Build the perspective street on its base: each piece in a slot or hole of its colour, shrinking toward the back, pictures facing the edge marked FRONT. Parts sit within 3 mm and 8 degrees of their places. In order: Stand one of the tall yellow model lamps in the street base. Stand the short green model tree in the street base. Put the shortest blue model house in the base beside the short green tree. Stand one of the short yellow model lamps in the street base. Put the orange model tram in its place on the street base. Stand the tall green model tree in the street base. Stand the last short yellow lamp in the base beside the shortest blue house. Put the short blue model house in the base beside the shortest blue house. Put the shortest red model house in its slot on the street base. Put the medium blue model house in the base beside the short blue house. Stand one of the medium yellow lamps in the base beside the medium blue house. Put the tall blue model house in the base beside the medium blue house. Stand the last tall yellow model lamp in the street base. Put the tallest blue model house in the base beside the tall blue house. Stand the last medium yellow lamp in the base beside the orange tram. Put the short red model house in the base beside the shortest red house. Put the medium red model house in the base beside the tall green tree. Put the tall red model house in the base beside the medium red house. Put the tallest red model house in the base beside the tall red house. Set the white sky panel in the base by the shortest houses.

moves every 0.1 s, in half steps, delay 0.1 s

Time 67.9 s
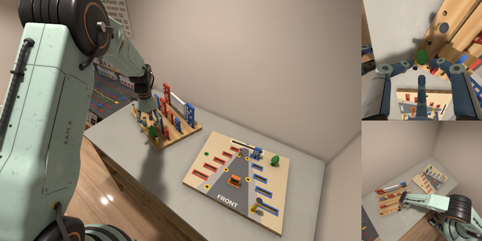C542 R460638397500600500584500555038t500473647i524513646m477513646e453520330

hold
hold
hold
R500518500t500496500i504503500m496502500
R500538500498502501500
R501550502i503502500
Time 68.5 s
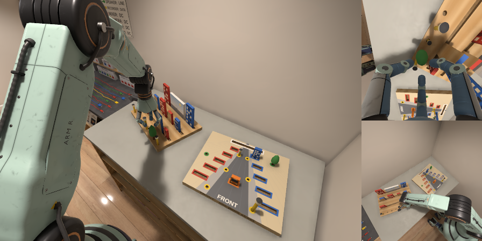C542 R460640397500600501584500555040t500472647i525514647m476514646e454521331

R501552502500500500500
R500548500t500499500
R499542498
R500530500
R500516500
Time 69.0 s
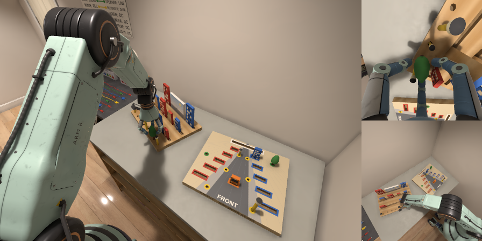C542 R460653397499600500584501554047t500468647i527516647m473516646e455528336

R500506500
hold
hold
Rt500506500i495497500m505497500
Rt500502500i498499500m502499500
Rt500506498i493496498m507496498
